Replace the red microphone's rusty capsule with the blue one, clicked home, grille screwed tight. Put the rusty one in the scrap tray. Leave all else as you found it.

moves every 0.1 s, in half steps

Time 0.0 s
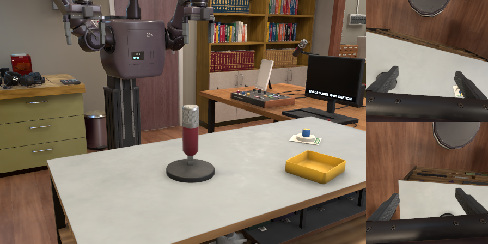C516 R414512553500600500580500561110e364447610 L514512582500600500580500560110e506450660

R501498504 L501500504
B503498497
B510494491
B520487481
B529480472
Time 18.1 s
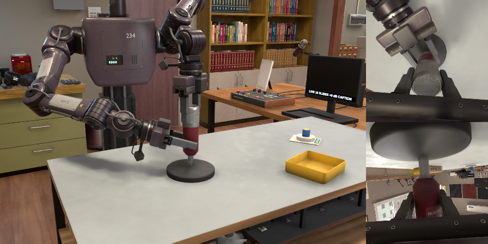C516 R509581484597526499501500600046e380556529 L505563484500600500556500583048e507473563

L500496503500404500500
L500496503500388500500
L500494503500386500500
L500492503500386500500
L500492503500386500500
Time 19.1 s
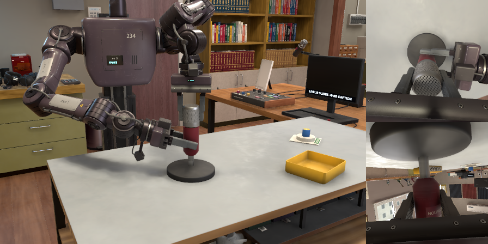C516 R510581484597526499501500600046e380556529 L505563484500600500400500496048e512482560

L497492506500386500500e487504493
L497492506500386500500e487504493
L497492506500386500500e487504493
L497492506500386500500e487504493
L497492506500386500500e487504493
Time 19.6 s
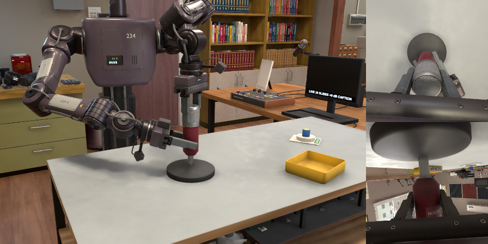C516 R509581484597526499501500600046e379556529 L505563484500600500457500410048e512482560

L497492506500386500500e487506493
L497492506500386500500e487506493
L497492506500384500500e487506493
L497492506500384500500e487506493
L497492506500386500500e487506493
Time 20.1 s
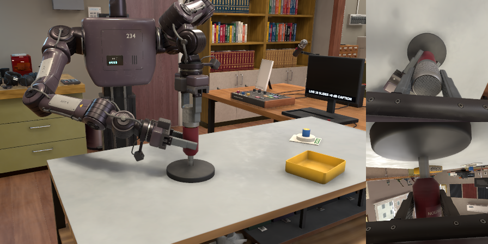C516 R509581484597526499501500600046e379556529 L505563484500600500560500420048e512482560

L497492506500386500500e487506493
L497492506500386500500e487504493
L497492506500384500500e486502494
L499492504500384500500e487510493
L499492504500386500500e490512493
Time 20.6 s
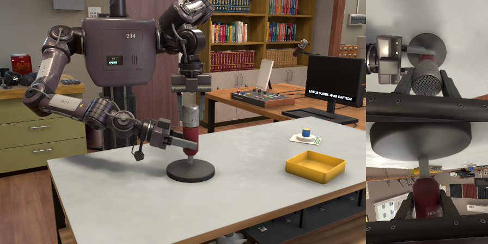C516 R509581484597526499501499600046e379556529 L505563484500600500599500516048e512482560

L499492504499386501500e494518489
L499492504499392501500e497524489
L499492504499432501500e493516490
L499492504500476500500
hold
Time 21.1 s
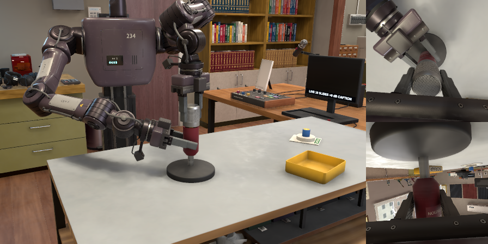C516 R510580484597526499501499600046e380556529 L505563484500600501570499571048e512485559

hold
L497496506499506501510
L500500506499516501509
L499500504500554500500
L499500504500594500500
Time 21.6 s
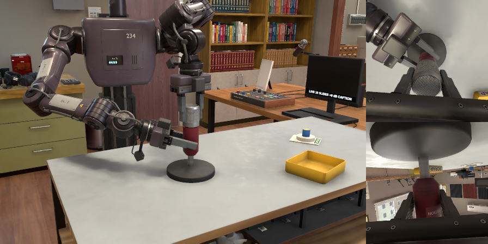C516 R509581484597526499501500600046e380556529 L505563484500600500587500549049e512484559

L499500504499614501500
L500500506500616500500e483480503
L500500506500614500500
L500498506500614500500e486494497
L500500506500614500500e492506494
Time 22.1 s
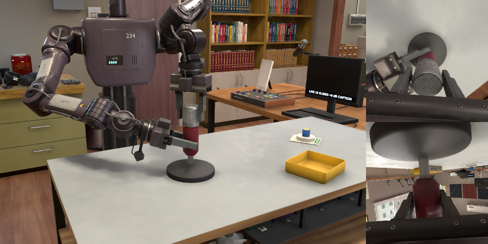C516 R509581484597526499501500600046e380556529 L505563484500600500584500445057e510478561

L500500506500614500500e490508493
L500500506500614500500e490508493
L500498503499614499500e493508493
L500498503499612499500e493510493
L500498506500612500500e493510493
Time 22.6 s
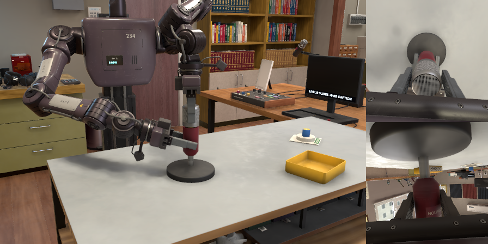C516 R509581484597526499501500600046e380556529 L505563484500600500502500400057e510479561

L500500506500614500500e493508493
L499498504500614500500e492506494
L499498504500614500500e490508493
L500498503500614500500e492508494
L501500504500614500500e494510494
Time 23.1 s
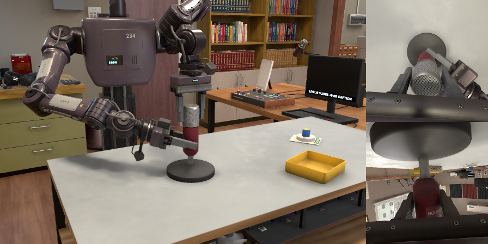C516 R509581484597526499501500600046e380556529 L505563484500600500408500461057e510479561

L500498506500614500500e493510493
L500498506500614500500e493510493
L500498503500614500500e493508496
L500498503500614500500e492508494
L499498504500614500500e492506494
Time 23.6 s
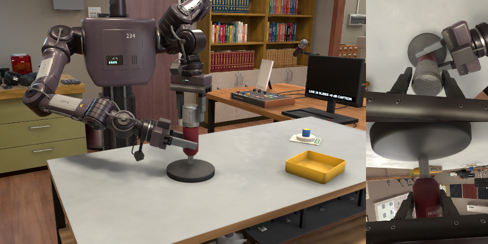C516 R509581484597526499501500600046e380556529 L505563484500600500416500554057e510479561

L499498504500614500500e494510494
L500498506500614500500e494508494
L500500506500614500500
L500498503500614500500
L500498503500612500500
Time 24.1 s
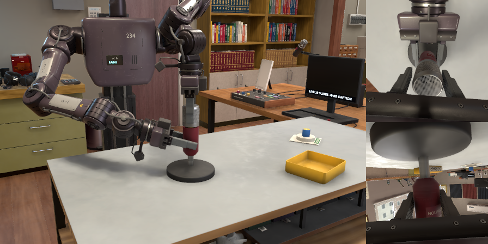C516 R509581484597526499501500600046e380556529 L505563484500600500519500598057e509476561

L499498504500606500485
L500498506500566500500
L501498504500522500500
hold
hold
